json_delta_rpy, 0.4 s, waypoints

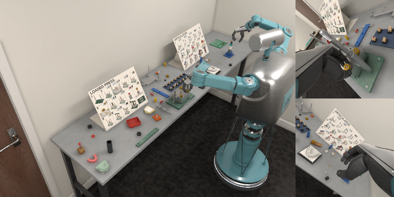R 432 -351 297, 0 0 -100, 100 0 0, 29, tips 15 25 124, 23 69 125, 7 69 125. L 492 241 88, 0 0 -100, -43 -90 0, 19, tips 15 -31 123, 24 -64 125, 6 -65 125. Base. Camera -367 1674 1388, 51 -57 -64, -75 -66 0

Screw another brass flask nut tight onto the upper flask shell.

{"right": {"position": {"x": -0.2, "y": 0.8, "z": 0.0}, "rotation": {"roll": 0.2, "pitch": -0.2, "yaw": -0.4}, "thumb": {"thumb_x": -0.7, "thumb_y": 0.8, "thumb_z": 0.0}, "index": {"index_x": 1.0, "index_y": -0.8, "index_z": 0.0}, "middle": {"middle_x": 0.0, "middle_y": 0.2, "middle_z": 0.1}}, "left": {"position": {"x": -1.0, "y": -0.3, "z": -0.2}, "rotation": {"roll": 0.1, "pitch": 0.2, "yaw": -39.3}, "grip": 0.00, "thumb": {"thumb_x": 2.3, "thumb_y": -23.3, "thumb_z": -7.8}, "index": {"index_x": -2.4, "index_y": 12.5, "index_z": -3.5}, "middle": {"middle_x": 0.1, "middle_y": 11.7, "middle_z": -4.7}}, "base": {"forward": 0.0, "left": 0.5, "turn_left": 0.0}}
